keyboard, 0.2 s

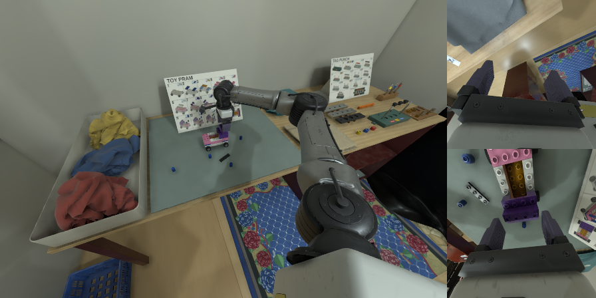R 1 467 605, 0 100 0, -30 0 95, 68. L -354 292 -420, 0 100 0, 36 0 93, 94. Head -69 47. Camera 599, 0 73 68, 100 0 0

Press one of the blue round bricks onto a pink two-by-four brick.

R> a9 r4 s14 e6
